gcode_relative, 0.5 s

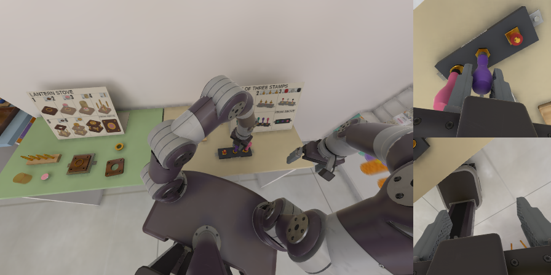R 295 -272 276, 1 0 -100, 0 -100 0, 94. L 386 -27 100, 0 -1 -100, 32 95 -1, 28. Base. Camera 5 21 785, 47 17 -87, 33 -94 0

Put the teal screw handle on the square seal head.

T1 G91 G1 X0.4 Y-0.1 Z-0.1
T2 G91 G1 X-0.6 Y0.2 Z13.1 A0.0 B0.1 C-0.2 S40.3
